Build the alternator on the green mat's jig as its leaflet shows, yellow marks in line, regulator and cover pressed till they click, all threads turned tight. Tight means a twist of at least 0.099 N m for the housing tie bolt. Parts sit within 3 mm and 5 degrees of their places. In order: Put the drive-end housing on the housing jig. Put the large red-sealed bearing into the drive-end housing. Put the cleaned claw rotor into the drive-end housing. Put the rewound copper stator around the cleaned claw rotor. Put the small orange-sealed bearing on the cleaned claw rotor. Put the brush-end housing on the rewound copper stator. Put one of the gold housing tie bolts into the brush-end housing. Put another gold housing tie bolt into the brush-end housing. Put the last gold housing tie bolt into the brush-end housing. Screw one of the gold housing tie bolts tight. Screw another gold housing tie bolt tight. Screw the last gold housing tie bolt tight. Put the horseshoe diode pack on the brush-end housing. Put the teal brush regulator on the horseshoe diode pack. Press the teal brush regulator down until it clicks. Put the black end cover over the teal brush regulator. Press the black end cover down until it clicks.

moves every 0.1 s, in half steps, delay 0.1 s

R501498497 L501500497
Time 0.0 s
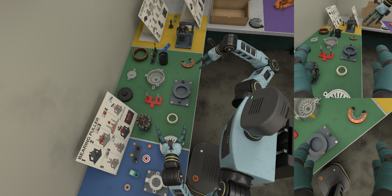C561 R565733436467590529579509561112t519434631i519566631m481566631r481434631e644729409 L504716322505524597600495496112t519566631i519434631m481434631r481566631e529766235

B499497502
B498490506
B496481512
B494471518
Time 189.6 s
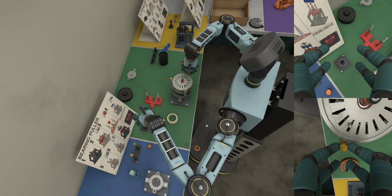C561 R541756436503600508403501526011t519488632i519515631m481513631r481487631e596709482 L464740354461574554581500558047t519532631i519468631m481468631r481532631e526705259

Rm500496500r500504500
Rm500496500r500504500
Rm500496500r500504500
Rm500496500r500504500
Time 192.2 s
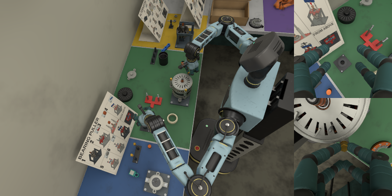C561 R543756433508600504458500591007t518490630i519514630m481505630r481495630e596710482 L464740354461574554581500558047t519532631i519468631m481468631r481532631e526705258

hold
hold
hold
Rt501521489i499468480
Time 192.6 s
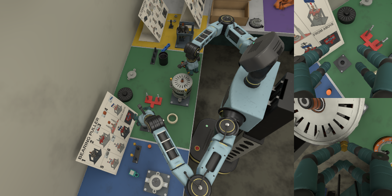C561 R544756433508600503466500594007t518490630i519514630m481505630r481495630e596710482 L464740354461574554581500558047t519532631i519468631m481468631r481532631e526705258

hold
R506496499500514500500
R507496497500538500500
R506496495500546500500
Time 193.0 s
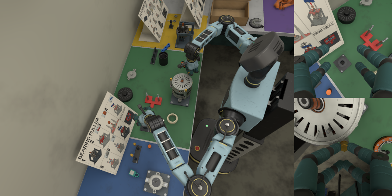C561 R544756433508600503468500595007t518490630i519514630m481505630r481495630e596710482 L464740354461574554581500558047t519532631i519468631m481468631r481532631e526705258

R507496497500534500500
hold
hold
hold
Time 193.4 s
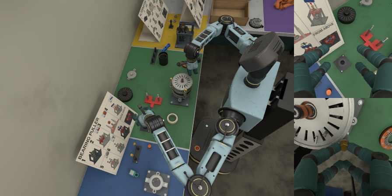C561 R544756432509600501488500599007t518490630i519514630m481505630r481495630e596710482 L464740354461574554581500558047t519532631i519468631m481468631r481532631e526705258

hold
R506496499499514503500
R505496497499526503500i499468480
R505496497500524500500i499468480
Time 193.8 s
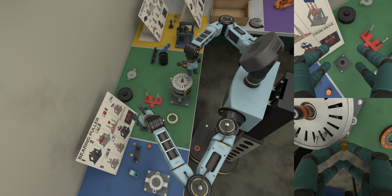C561 R544756432509600501490500600007t518490630i519514630m481505630r481495630e596710482 L464740354461574554581500558047t519532631i519468631m481468631r481532631e526705258

R506496499500514500500i499468480
Ri499468480
Ri498468480
Ri498468480
